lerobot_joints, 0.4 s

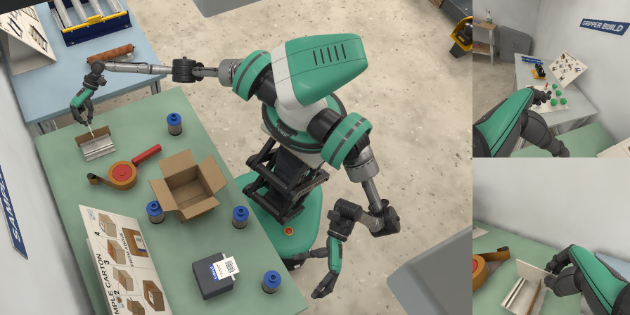R joints 44 60 5 45 82 -69 -19, 545 -638 119, 23 43 -87, 95 -30 10, 0, tips 15 39 124, 24 53 125, 5 52 125, -10 43 56, -22 42 51. L joints 22 51 22 133 35 -91 99, 507 381 330, 75 -35 -55, -42 -91 1, 96, tips 15 12 123, 21 -106 124, 4 -106 125, -13 -107 122, -28 -104 102. Torso joints 222. Base. Camera 948 438 1577, -41 -32 -86, -67 74 5
{"right_j1.pos": 44.4, "right_j2.pos": 60.1, "right_j3.pos": 4.5, "right_j4.pos": 45.3, "right_j5.pos": 82.4, "right_j6.pos": -69.0, "right_j7.pos": -18.7, "right_grip.pos": 0, "right_thumb_x.pos": 14.9, "right_thumb_y.pos": 39.2, "right_thumb_z.pos": 123.7, "right_index_x.pos": 23.7, "right_index_y.pos": 53.1, "right_index_z.pos": 124.9, "right_middle_x.pos": 4.9, "right_middle_y.pos": 51.5, "right_middle_z.pos": 124.7, "right_ring_x.pos": -9.9, "right_ring_y.pos": 43.0, "right_ring_z.pos": 56.0, "right_little_x.pos": -21.7, "right_little_y.pos": 41.8, "right_little_z.pos": 50.6, "left_j1.pos": 22.2, "left_j2.pos": 51.2, "left_j3.pos": 21.7, "left_j4.pos": 133.0, "left_j5.pos": 35.0, "left_j6.pos": -90.5, "left_j7.pos": 98.7, "left_grip.pos": 100, "left_thumb_x.pos": 15.1, "left_thumb_y.pos": 12.0, "left_thumb_z.pos": 123.1, "left_index_x.pos": 21.1, "left_index_y.pos": -105.7, "left_index_z.pos": 124.2, "left_middle_x.pos": 4.0, "left_middle_y.pos": -106.2, "left_middle_z.pos": 125.3, "left_ring_x.pos": -12.5, "left_ring_y.pos": -106.9, "left_ring_z.pos": 121.5, "left_little_x.pos": -28.1, "left_little_y.pos": -104.4, "left_little_z.pos": 102.2, "t1.pos": 221.8, "forward.pos": 0.0, "left.pos": 0.0, "turn_left.pos": 0.0}

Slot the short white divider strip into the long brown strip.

{"right_j1.pos": 43.1, "right_j2.pos": 58.3, "right_j3.pos": 5.2, "right_j4.pos": 43.0, "right_j5.pos": 82.6, "right_j6.pos": -67.0, "right_j7.pos": -21.6, "right_grip.pos": 0, "right_thumb_x.pos": 15.8, "right_thumb_y.pos": 53.4, "right_thumb_z.pos": 118.5, "right_index_x.pos": 21.9, "right_index_y.pos": 46.6, "right_index_z.pos": 121.9, "right_middle_x.pos": 4.9, "right_middle_y.pos": 43.7, "right_middle_z.pos": 120.2, "right_ring_x.pos": -10.1, "right_ring_y.pos": 42.5, "right_ring_z.pos": 55.7, "right_little_x.pos": -21.3, "right_little_y.pos": 41.8, "right_little_z.pos": 50.6, "left_j1.pos": 22.2, "left_j2.pos": 51.2, "left_j3.pos": 21.7, "left_j4.pos": 133.0, "left_j5.pos": 34.9, "left_j6.pos": -90.5, "left_j7.pos": 98.7, "left_grip.pos": 100, "left_thumb_x.pos": 15.0, "left_thumb_y.pos": 11.9, "left_thumb_z.pos": 123.1, "left_index_x.pos": 21.1, "left_index_y.pos": -105.6, "left_index_z.pos": 124.2, "left_middle_x.pos": 4.0, "left_middle_y.pos": -106.2, "left_middle_z.pos": 125.3, "left_ring_x.pos": -12.6, "left_ring_y.pos": -106.9, "left_ring_z.pos": 121.5, "left_little_x.pos": -28.1, "left_little_y.pos": -104.4, "left_little_z.pos": 102.2, "t1.pos": 221.8, "forward.pos": 0.0, "left.pos": 0.0, "turn_left.pos": 0.0}
